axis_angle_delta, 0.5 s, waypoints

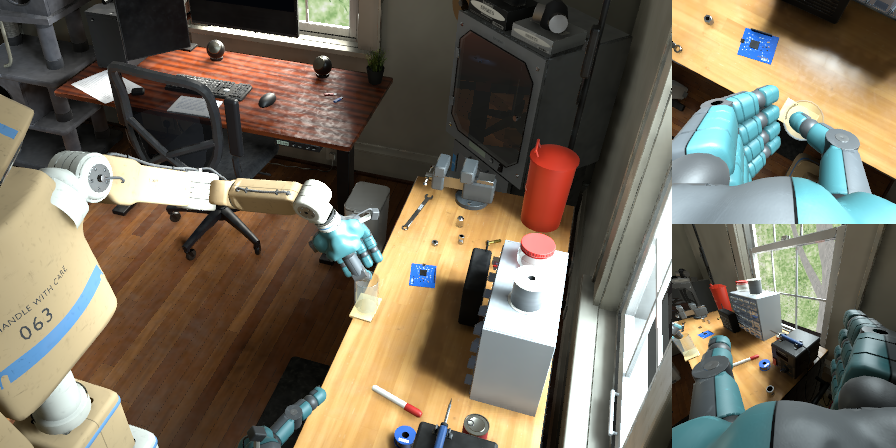R 666 -50 259, 71 70 -7, 70 -72 -6, 156, tips 0 -96 181, 43 93 184, 14 93 184, -14 93 184, -43 93 184. L 530 533 121, 39 25 -88, 48 -88 -4, 13, tips 0 22 180, 43 -17 183, 14 -17 183, -14 -17 183, -43 -17 183. Camera 906 -701 1306, -26 73 -63, 94 34 -1

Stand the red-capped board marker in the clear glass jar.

right position: 0.0 0.0 0.0; rotation: 0.67 0.61 0.42 0.1; index: 0.0 0.0 0.0; middle: 0.0 0.0 0.0; ring: 0.0 0.0 0.0; little: 0.0 0.0 0.0
left position: 3.8 -5.6 5.7; rotation: -0.63 -0.74 0.23 9.8; gripper: 3.8; thumb: 0.0 1.2 0.0; index: 0.0 -1.3 0.0; middle: 0.0 -1.3 0.0; ring: 0.0 -1.3 0.0; little: 0.0 -1.3 0.0
